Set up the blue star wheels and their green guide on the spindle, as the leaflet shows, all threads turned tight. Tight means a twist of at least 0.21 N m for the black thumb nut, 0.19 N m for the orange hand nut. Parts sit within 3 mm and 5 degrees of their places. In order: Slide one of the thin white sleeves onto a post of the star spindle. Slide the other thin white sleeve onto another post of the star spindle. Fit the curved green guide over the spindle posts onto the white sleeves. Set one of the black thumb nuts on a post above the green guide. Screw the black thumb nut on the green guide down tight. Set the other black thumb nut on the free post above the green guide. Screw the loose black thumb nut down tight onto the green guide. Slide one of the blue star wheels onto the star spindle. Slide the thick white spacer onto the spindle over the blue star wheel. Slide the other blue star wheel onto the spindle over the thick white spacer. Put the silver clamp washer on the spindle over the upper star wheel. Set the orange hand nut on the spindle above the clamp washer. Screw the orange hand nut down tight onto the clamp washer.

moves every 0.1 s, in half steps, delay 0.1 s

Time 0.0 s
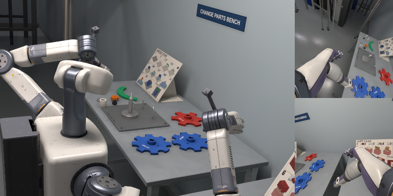C520 R576629552486565575592481533096t515488623i521606624m504606625r487607622l472604602e564663449 L455615637555565552581472449096t515512623i521394624m504394625r487393622l472396602e372602592

hold
R500496500 L500496500
R500488500e500488500 L500488500e500488500
R500476500e500476500 L500478500e500476500
R500466500e500466500 L500466500e500464500
R500458500e500458500 L500456500e500458500
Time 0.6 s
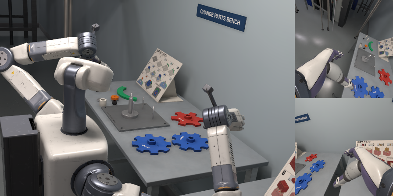C520 R576626552486565575592481533096t515488623i521606624m504606625r487607622l472604602e564660449 L455612637555565552581472449096t515512623i521394624m504394625r487393622l472396602e372599592

R500446500e501448503 L500446500e503452499
R500448500e501450503 L500448500e503454499
R500454500e501454503 L500454500e501456498
R500458500e500458500 L500458500e500458500
R500458500e500458500 L500458500e500458500
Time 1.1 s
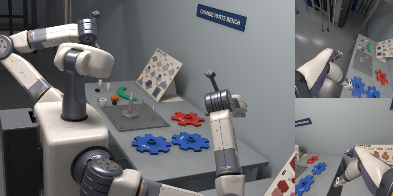C520 R576613552486565575592481533096t515488623i521606624m504606625r487607622l472604602e565648450 L455599637555565552581472449096t515512623i521394624m504394625r487393622l472396602e372587592

R500460500e500460500 L500460500e499460502
R500462500e499462497 L500462500e499460502
R500460500e501460498 L500460500e500458500
R500456500e500456500 L500456500e500458500
R500458500e500458500 L500458500e500458500
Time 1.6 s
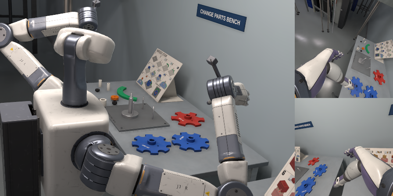C520 R576602552486565575592481533096t515488623i521606624m504606625r487607622l472604602e565638449 L455588637555565552581472449096t515512623i521394624m504394625r487393622l472396602e372577592

R500458500e500458500 L500458500e500458500
R500458500e500458500 L500458500e500458500
R500460500e500460500 L500460500e500458500
R500458500e500458500 L500458500e500458500
R500458500e500458500 L500456500e500458500
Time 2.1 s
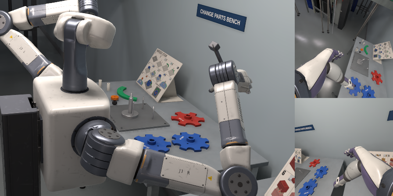C520 R576591552486565575592481533096t515488623i521606624m504606625r487607622l472604602e565627449 L455577637555565552581472449096t515512623i521394624m504394625r487393622l472396602e372566592

R500458500e500458500 L500458500e500458500
R500464500e499462497 L500464500e497460501
R500472500e498468495 L500472500e497464503
R500484500 L500484500e497478501
hold
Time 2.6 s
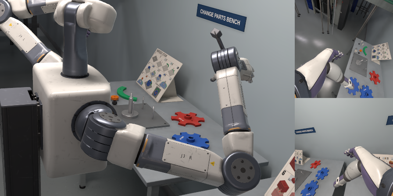C520 R576582552486565575592481533096t515488623i521606624m504606625r487607622l472604602e564616449 L455568637555565552581472449096t515512623i521394624m504394625r487393622l472396602e372555592

hold
hold
hold
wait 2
Li501500500r500505501
Lm501500500r500528499l501515506
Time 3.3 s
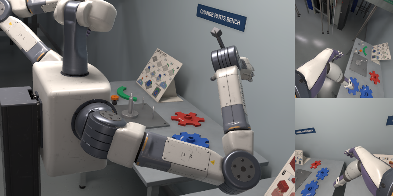C520 R576582552486565575592481533096t515488623i521606624m504606625r487607622l472604602e564615449 L455568637555565552581472449096t515512623i521394624m504394625r487393622l472396602e372554592

Li502500500m502500500r501560477l505546502
Lr502558452l507563477
Lr505533448l506547454
Lr503508468l504518458
Lr500501492l500501479
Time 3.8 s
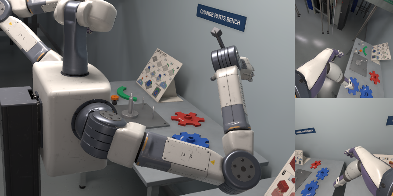C520 R576582552486565575592481533096t515488623i521606624m504606625r487607622l472604602e564615449 L455568637555565552581472449096t515512623i523394624m506394625r490460572l478463573e372554592

Lr500500498l501500496
R498508495499498504500t500509501i500491501m500491500r500491500l500493504 Lt500491501i501513501m500510500r499500498l501500497
R491528484501496511500t500512501i500488501m500488500r500488500l500491505 Lt500488501i500515501m500512500
R479552469499494521500t500513501i500487501m500488500r500488500l500491504 Lt500487501i500513500m500512500l500499498
R463576453499488534500t500512500i500489500m500488500r500488500l501490504 Lt500488500i500511500m500512500
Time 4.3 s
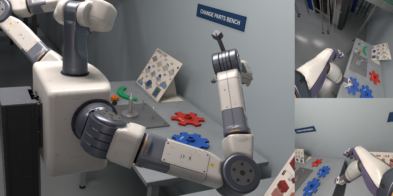C520 R574586550482564574593486535083t515498624i521595625m504597625r488597622l472597606e564617447 L455568637555565552581472449082t515502624i524408625m506404625r490460566l479461560e372554592

R449592440498486544500t500512500i500489500m500488500r500488500l501492503 Lt500487500i500512500m500512500
R435596431498484548500t500504500i500499500m500499500r500494500l500495502 Lt500488500i500512500m500512500
R424594425499482551500t501515500i500494500m500496500r500495500l500494500e443570413 Lt500488500i500512500m501512500
R414584424499482552500t500501500i500499500m500499500l500496500e435564412 Lt500489500i500505500m501512500
R407572421500482555500t500514498i500491499m500494499 Lt500492500i500505500m500505500
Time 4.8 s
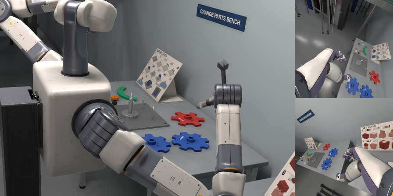C520 R557608533449550569585523547056t516514625i521584626m504586625r488584622l473585610e554633428 L455567637555565552581472449046t515484624i524425625m506422625r490460566l479461560e372554592

R399558419502482560500t499496500i500499500m500497500 Lt500498500m500504500
R397540418505482565500 Lt500501500i500501500m500501500
R398516420508484568500 Lt500496499i500502499m500504499r500499499l500500499
R405494425513486572500e401526426 Lt500498500i500501500m500501500l501500500
R425472434517490574500e406532448 Lt500496500i500502500m500502500l501500500
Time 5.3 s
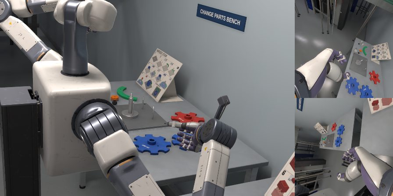C520 R530617512422509562554560559055t515512625i521582626m504582625r488583622l473585609e532643404 L455567637555565552581472449034t515478624i523429625m506429625r490460566l479461559e372554593

R446456441520492577500e410536467 Lt500500501i500500501m500499500
R473442450521496575500 Lr500500501
R496434456523502574500 Lt500501500i500499500
R520428460525506574500
R542428464525508574500
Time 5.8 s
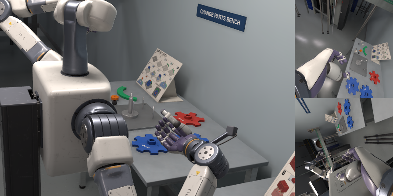C520 R521602498435448556508568572056t514511625i521582626m504582625r488583622l473585609e510651395 L455568637555565552581472449034t515477625i523429626m506428625r490460566l479461559e372554592

R563432465525510574500
R582440465526512572500
R599448464526516572500
R610460464526518572500
R621474463524518572500e492506504
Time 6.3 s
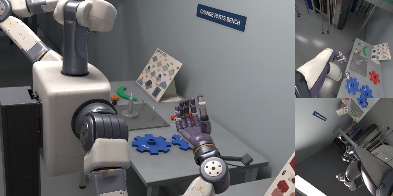C520 R543584489488411544478546586056t515511625i521582626m504582625r488583622l473585609e501658398 L455568637555565552581472449034t515478624i523429625m506428625r490460566l479461559e372554592

R627488463522518571500
R629504464520518570500
R609512468518516559500
R563508482510510533500
R521502495502504511500
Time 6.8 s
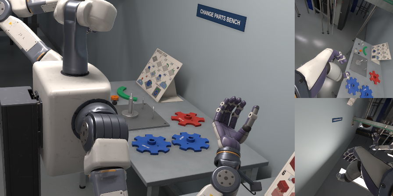C520 R575583479546415525474515595056t515511625i521582626m504582625r488583622l473585609e501658398 L455568637555565552581472449034t515478624i523429625m506428625r490460566l479461559e372554592

hold
hold
hold
R550518485506508525500
R598538473512514551500
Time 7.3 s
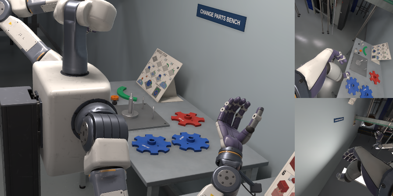C520 R577583479549416524475513596056t515511625i521582626m504582625r488583622l473585609e502658398 L455568637555565552581472449034t515478624i523429625m506428625r490460566l479461559e372554592

R618554465516518565500
R614564463515518567500
R606574463513518566500
R600582463512518563500
R589592463511520565500
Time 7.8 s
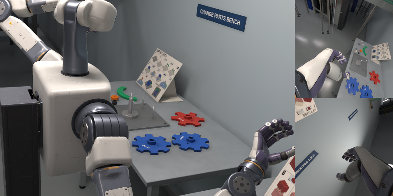C520 R607601469589455505490490599056t515511625i521582626m504582625r488583622l473585609e506653394 L455568637555565552581472449034t515478624i523429625m506428625r490460566l479461559e372554592

R581602460513520566500
R571608459515520567500
R562612460516520569500
R552614465518520570500e536456487
R539612473521518569500e538460494
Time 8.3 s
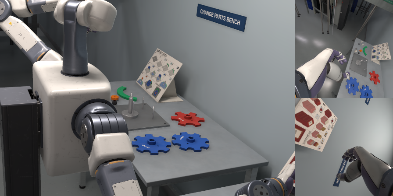C520 R627630458598513486517479596056t515511625i521582626m504582625r488583622l473585609e513642390 L455568637555565552581472449034t515478624i523429625m506428625r490460566l479461559e372554592

R525600494522514565500e542464502
R513584517521508560500e544470509
R499566552523498557500
R485552580526490553500
R467542601530480553500
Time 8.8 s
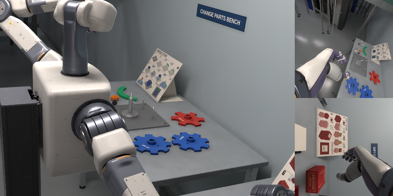C520 R630655462575566488536475590056t515511625i521582626m504582625r488583622l473585609e524635391 L455567637555565552581472449034t515478624i523429625m506428625r490460566l479461559e372554592

R451534606534474554500
R435522590537468551500e518508521
R426512567541464548500e502516511
R428504532539464539500
R435500505537468534500
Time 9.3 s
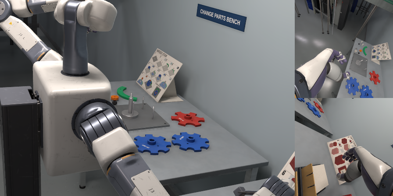C520 R612663486533589531525460588056t515511625i521582626m504582625r488583622l473585609e530636397 L455568637555565552581472449034t515478624i523429625m506428625r490460566l479461559e372554592

R447500482530476529500
R461504472521484524500
R479506480512490515500
R494504492
hold
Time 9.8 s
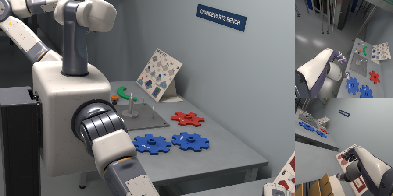C520 R603663483512586549521449584056t515511625i521582626m504582625r488583622l473585609e526640396 L455567637555565552581472449034t515478624i523429625m506428625r490460566l479461559e372554592

R500500500
hold
L500500500
L504500501
L509500505499498502500
L516502508501498503500
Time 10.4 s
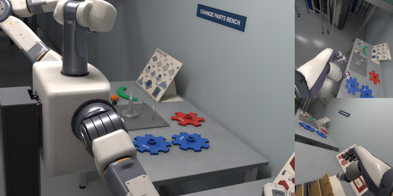C520 R602663483512586549521450584056t515511625i521582626m504582625r488583622l473585609e526639396 L455568637555565552581472449034t515478624i523429625m506428625r490460566l479461559e372554593

L522502510501498504500
L526504511501498504500
L529506514501498504500
L535508516502498507500
L540512518502498507500
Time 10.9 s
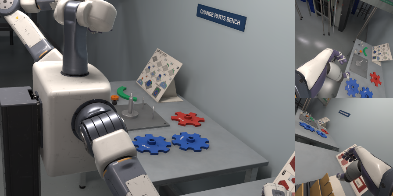C520 R603663483512586549521450584056t515511625i521582626m504582625r488583622l473585609e526639396 L461569640551567554584476451034t515478624i523429625m506428625r490460566l479461559e378548595

L547516518502498507500
L552520520502498507500
L556526522501498509500
L559532520501498509500
L561538519501498509500e576472531
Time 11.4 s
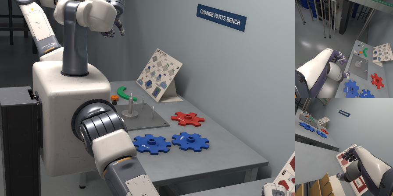C520 R603663483512586549521450584056t515511625i521582626m504582625r488583622l473585609e526639396 L474574646545570556586483452034t515478624i523429625m506428625r490460566l479461559e392538600

L566546518501500509500e581480534
L566554518499502510500e583486535
L566562518499502510500e586492532
L564568516499502508500e590498533
L561576513499502508500e589506535
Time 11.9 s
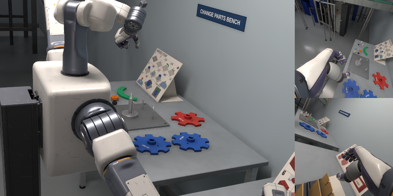C520 R603664483512586549521450584056t515511625i521582626m504582625r488583622l473585609e526639396 L491588650538574556587491452034t515478624i523429625m506428625r490460566l479461560e414533608

L558582510497502509500e589514535
L555588506495502509500e588522535
L550590502495502507500e582528533
L544594501495502507500e578532531
L539596499495502507500e575536528
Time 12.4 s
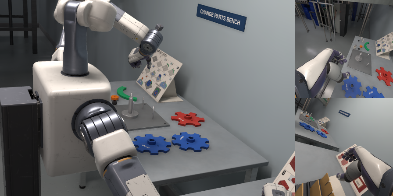C520 R603664483512586549521450584056t515511625i521582626m504582625r488583622l473585609e526639396 L505611652532578553587497452034t515478624i523429625m506428625r490460566l479461560e437537617

L532596494494502506500e569540526
L527594490494502506500e561544525
L520588490494502506500e554544523
L515584488494502504500e548544519
L510578489494502504500e543542517
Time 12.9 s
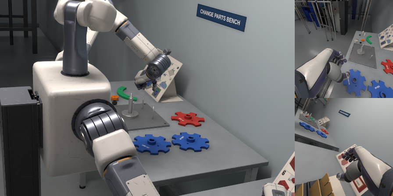C520 R603664483512586549521450584056t515511625i521582626m504582625r488583622l473585609e526639396 L512635650528583549587500450034t515478624i523429625m506428625r490460566l479461560e456548623

L508572488492500504500e537540515
L504564489494500504500e530536512
L501552490495500502500e522532510
L501542492e516526508
L501532492497500501500e513520506
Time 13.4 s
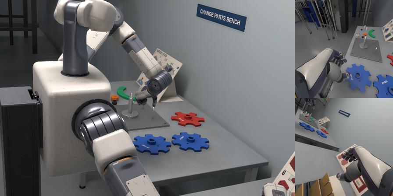C520 R603664483512586549521450584056t515511625i521582626m504582625r488583622l473585609e526640396 L514652647525586545587500450034t515478624i523429625m506428625r490460566l479461560e465558627

L500522494497500501500
L499510497
hold
L500500500
hold
hold
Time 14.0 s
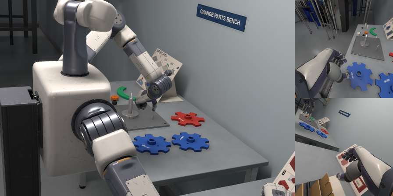C520 R603663483512586549521450584056t515511625i521582626m504582625r488583622l473585609e526639396 L514656646525587544587500450034t515478624i523429625m506428625r490460566l479461560e467561628

B500501500
B500505498
B500512495
B500519491
B500527488
B500534485
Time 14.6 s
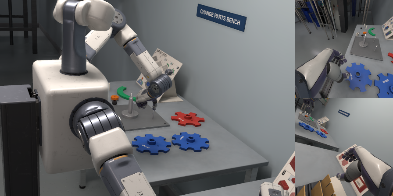C520 R599664486513586549523449583056t515511625i521582626m504582625r488583622l473585609e521640400 L515656651526586543586500448034t515478624i523429625m506428625r490460566l479461560e467561634

B500540483
B499545480
B497551478
B497557475
B496561474
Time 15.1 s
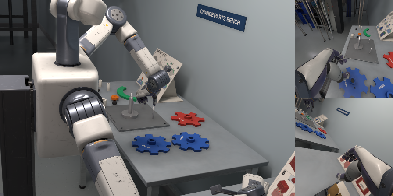C520 R589664495516586548528449581056t515511625i521582626m504582625r488583622l473585609e507640413 L515656666529586541582500443034t515478624i523429625m506428625r490460566l479461560e467561649

B494564472
L499502502 B492568470
B491571469
B489572469
B487572469
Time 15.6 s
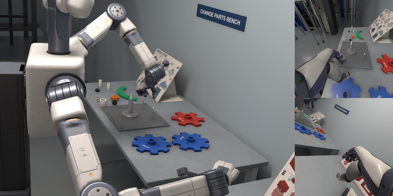C520 R568664514522586545538450577056t515511625i521582626m504582625r488583622l473585609e475640444 L515656692533587537575500433034t515478624i523429625m506428625r490460566l479461560e466561683

B485571469
B483571469
B482570469
B482567469
B481564471
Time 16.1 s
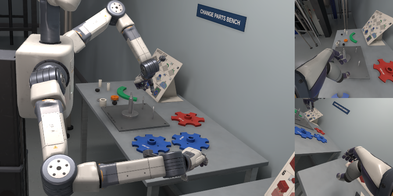C520 R546663532527586542547450573056t515511625i521582626m504582625r488583622l473585609e445640473 L514656715538587533566500425034t515478624i523429625m506428625r490460566l479461560e464561712

B480560473
B480555475
B481551476
B482546478
B484540481
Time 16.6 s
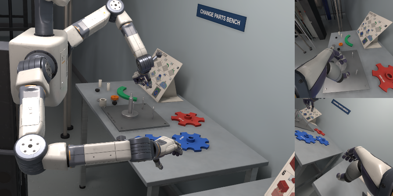C520 R528663546531586540553450568056t515511625i521582626m504582625r488583622l473585609e425640494 L512656730540587530560500420034t515478624i523429625m506428625r490460566l479461560e462561730

B486533484
B487527487
B490520490
B493515493
B496508496
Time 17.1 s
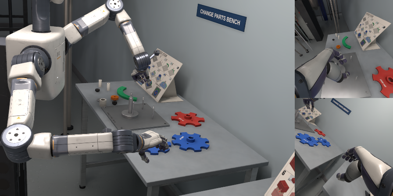C520 R517663554533586538556450566056t515511625i521582626m504582625r488583622l473585609e411640509 L511656739542587528556500417034t515478624i523429625m506428625r490460566l479461560e461561743

hold
hold
hold
hold
hold
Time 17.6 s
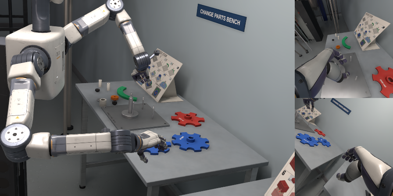C520 R517664554533586538556450565056t515511625i521582626m504582625r488583622l473585609e409639510 L511656739542587528555500417034t515478624i523429625m506428625r490460566l479461560e461561744

hold
hold
hold
hold
L492494510e486508521
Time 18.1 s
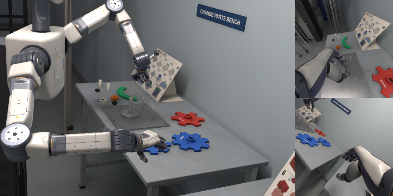C520 R517663554533586538556450565056t515511625i521582626m504582625r488583622l473585609e409639510 L511656740542587528555500417034t515478624i523429625m506428625r490460566l479461560e461561744

L483490526e470512545
L470494551e454514558
L458504572
L450514584
L446518589
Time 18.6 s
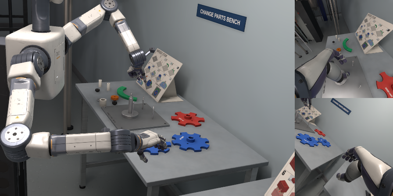C520 R517663554533586538556450565056t515511625i521582626m504582625r488583622l473585609e409640510 L504656751542587527555500417034t515478624i523429625m506428625r490460566l479461560e452564755

L443522590
L443522590
L443526590
L445528593
L445528591
